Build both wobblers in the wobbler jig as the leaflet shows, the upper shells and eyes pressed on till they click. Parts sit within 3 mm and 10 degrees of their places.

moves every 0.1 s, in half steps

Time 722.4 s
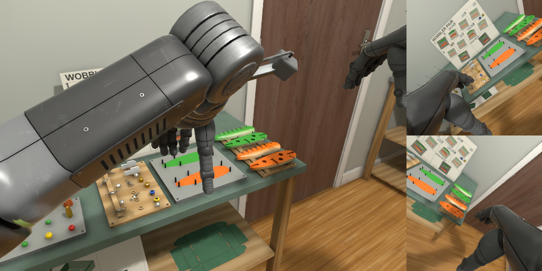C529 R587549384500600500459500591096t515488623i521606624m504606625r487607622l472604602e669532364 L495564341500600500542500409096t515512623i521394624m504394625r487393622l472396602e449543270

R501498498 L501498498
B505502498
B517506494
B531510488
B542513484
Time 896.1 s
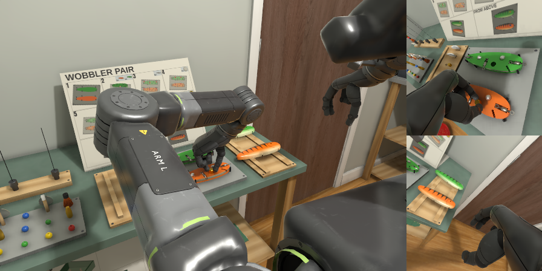C529 R591578419500600500465500594054t515512624i524581625m506582626r490540566l478540559e672551373 L505614410511599501597490479002t516466624i516442625m507456568r490459561l478460555e468550350

L499502497505500498500
hold
hold
hold
hold
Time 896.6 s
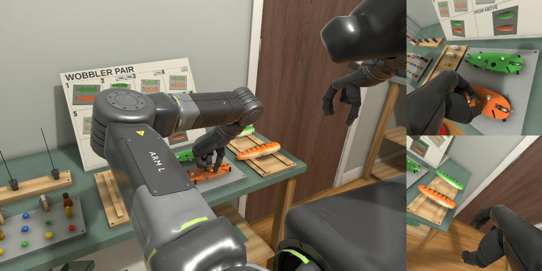C529 R591578419500600500465500594054t515512624i524581625m506582626r490540566l478540559e672551373 L505614410512599504597490479002t516466624i516442625m507456568r490459561l478460555e467550350

hold
hold
hold
hold
hold
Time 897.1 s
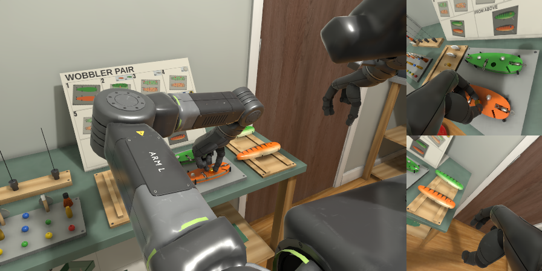C529 R591578419500600500465500594054t515512624i524581625m506582626r490540566l478540559e672551373 L505614410512599504597490479002t516466624i516442625m507456568r490459561l478460555e467550350

hold
hold
Lt499495499
hold
hold
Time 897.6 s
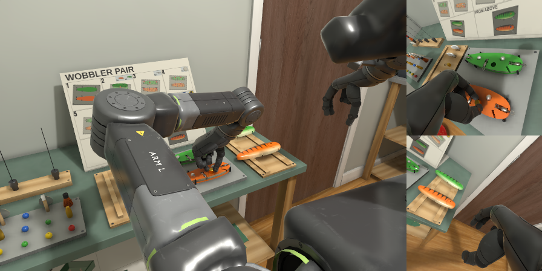C529 R591578419500600500465500594054t515512624i524581625m506582626r490540566l478540559e672551373 L505614410512599504597490479002t515466624i516442625m507456568r490459561l478460555e467550350

hold
hold
Lt500496499
Lt500499500i500501500
Lt500501500i500499500
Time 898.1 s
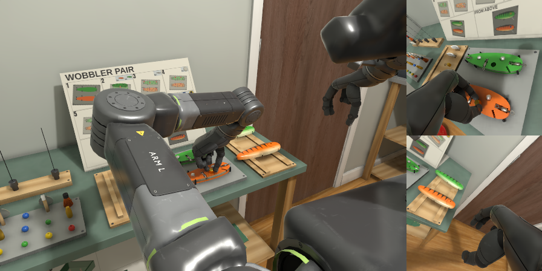C529 R591578419500600500465500594054t515512624i524581625m506582626r490540566l478540559e672551373 L505614410512599504597490479002t515466624i516442625m507456568r490459561l478460555e467550350

Lt500501500i500498500
Lt500502500i500497500
Lt500502500
Li499496501
hold
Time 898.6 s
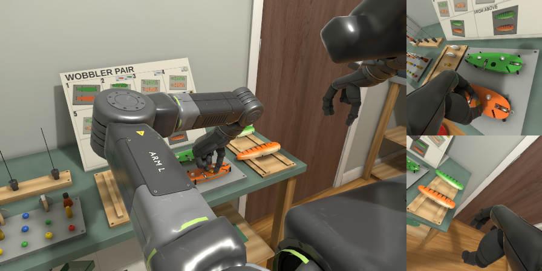C529 R591578419500600500465500594054t515512624i524581625m506582626r490540566l478540559e672551373 L505614410512599504597489479006t515469624i516441625m507456568r490459561l478460555e467550350

Li499496501
L499500497i499495501
hold
Li499495501
Li499495501
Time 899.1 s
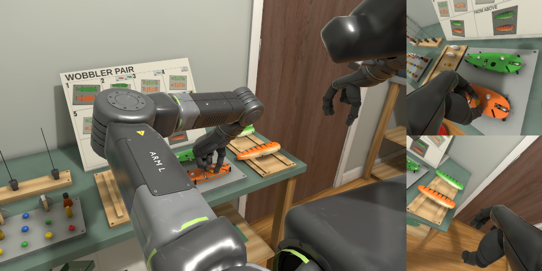C529 R591578419500600500465500594054t515512624i524581625m506582626r490540566l478540559e672551373 L505614410512599504597489479006t515469624i516440625m507456568r490459561l478460555e467550350

Li499494501
hold
hold
hold
hold
